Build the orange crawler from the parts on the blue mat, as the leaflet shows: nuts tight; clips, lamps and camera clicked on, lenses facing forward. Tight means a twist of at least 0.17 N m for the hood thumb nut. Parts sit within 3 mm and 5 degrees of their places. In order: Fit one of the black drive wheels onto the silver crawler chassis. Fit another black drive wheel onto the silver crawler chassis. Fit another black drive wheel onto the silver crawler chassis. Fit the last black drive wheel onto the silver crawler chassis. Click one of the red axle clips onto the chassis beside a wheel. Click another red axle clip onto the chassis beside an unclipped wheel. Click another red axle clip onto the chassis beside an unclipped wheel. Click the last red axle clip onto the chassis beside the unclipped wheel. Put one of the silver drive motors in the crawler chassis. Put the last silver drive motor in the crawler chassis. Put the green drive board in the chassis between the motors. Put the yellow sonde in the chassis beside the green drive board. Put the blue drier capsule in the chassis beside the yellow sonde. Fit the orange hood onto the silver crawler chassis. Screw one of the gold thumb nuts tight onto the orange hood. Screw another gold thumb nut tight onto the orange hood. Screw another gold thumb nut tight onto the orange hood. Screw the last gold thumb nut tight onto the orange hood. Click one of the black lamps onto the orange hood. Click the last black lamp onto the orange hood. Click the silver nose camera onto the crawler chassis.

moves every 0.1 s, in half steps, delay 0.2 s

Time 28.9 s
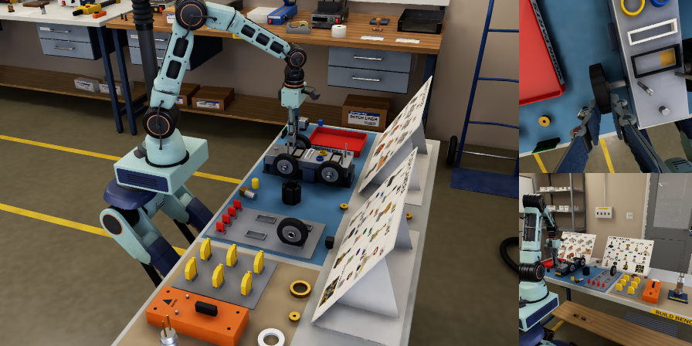C531 R525689626501600500464500407017e448578611

R492498484500500500500
R496498491
hold
hold
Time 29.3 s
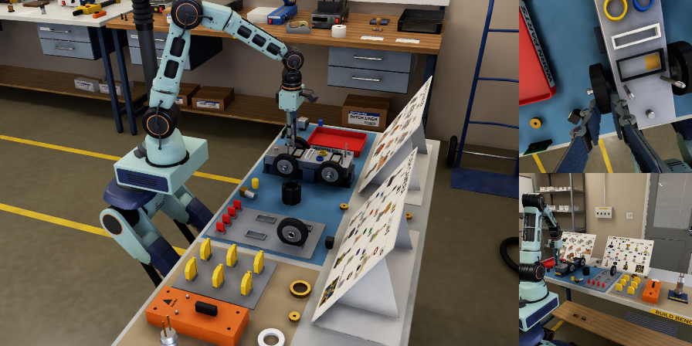C531 R523689621501600500464501407017e445577610

hold
R498500501500500500510
R498500501500500500508
hold
hold
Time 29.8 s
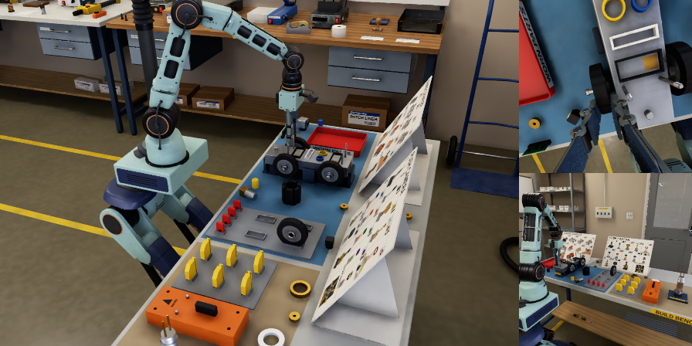C531 R523689621500600500464500407020e445577610

hold
hold
R499472498
R499440498
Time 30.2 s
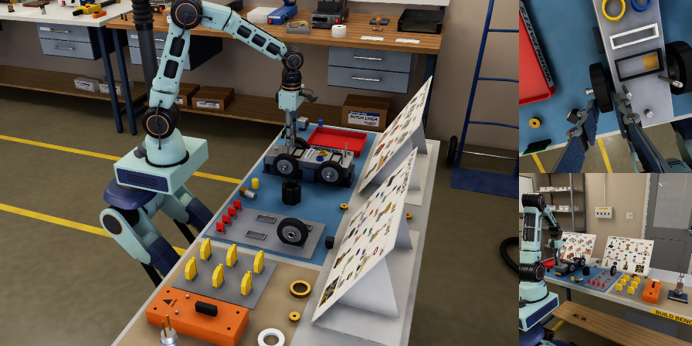C531 R523689621500600500464500407026e445577610

R500422500
R500422496
R498440468
R495464439
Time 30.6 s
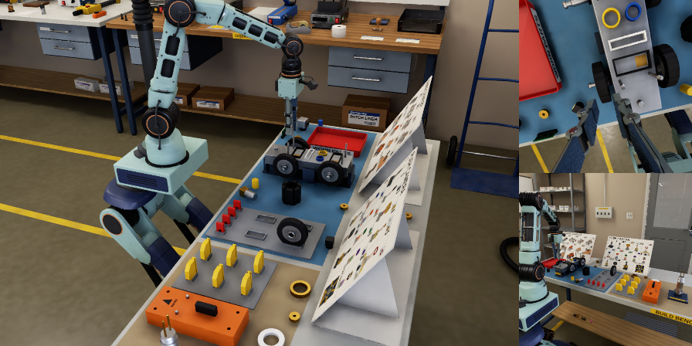C531 R523676621501600500464500407026e441575610

R496490413
R493504402501500502503
R493510395
R494508397
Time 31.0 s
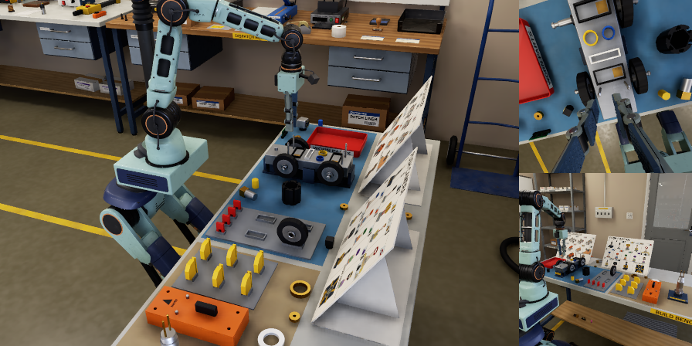C531 R522670603500600501464501407027e437575607

R494508397
R493510395
R495512395
R495512395
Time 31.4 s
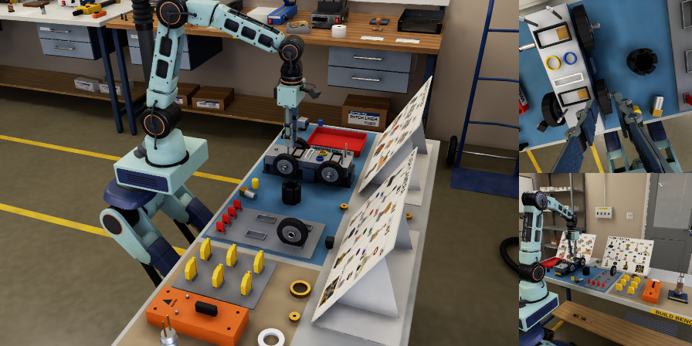C531 R520671581500600501464501407029e439575603

R494512397499500498503
R495510399
R495512399
R494512397
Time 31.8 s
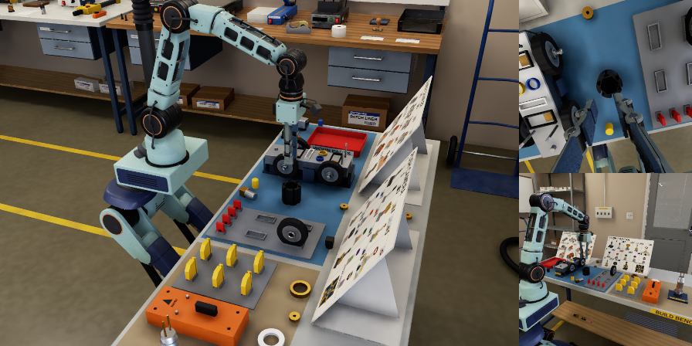C531 R519674558501600501464501407032e444578596

R493512400
R494512397
R496512396
R495512395
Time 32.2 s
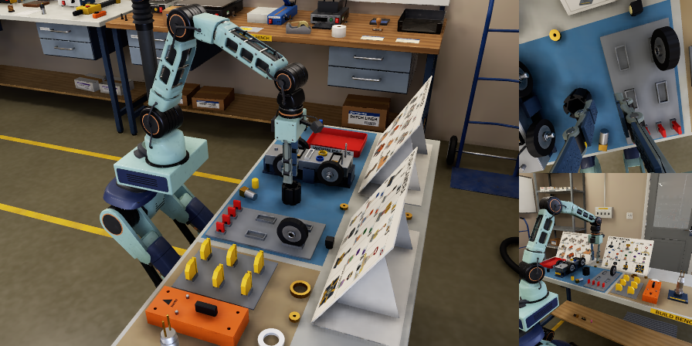C531 R518676539500600501464501407032e449581589

R493512395
R493512402
R494510419
R496506441
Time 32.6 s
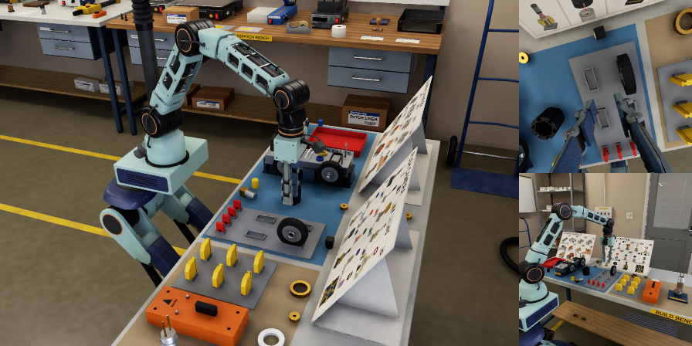C531 R517679514500600501464501407032e456590574

R499502470
hold
R500500500
hold
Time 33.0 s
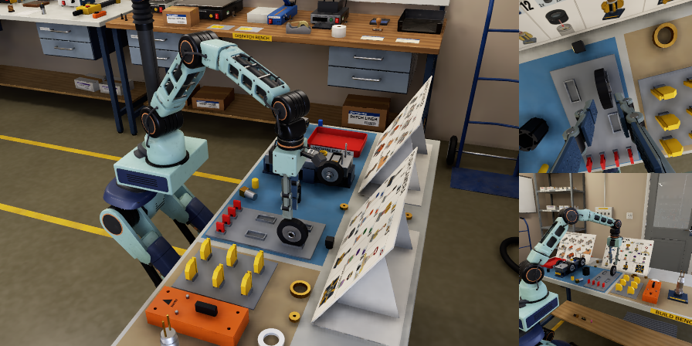C531 R517680505500600501464501407032e458594569

R500504500
R501518502
R501532502500502500500
R501536502
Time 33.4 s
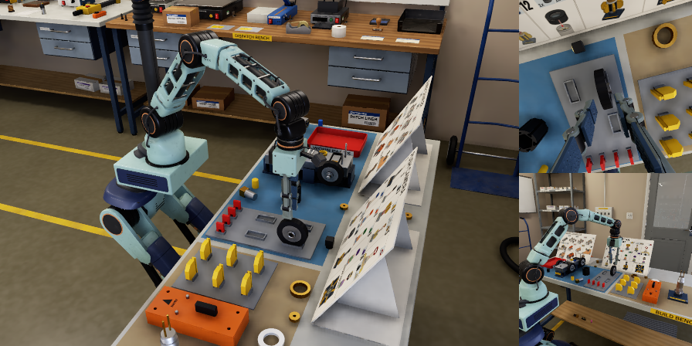C531 R517682506500600500464500407032e458594569

R500536500
R498532501
R500528500
hold
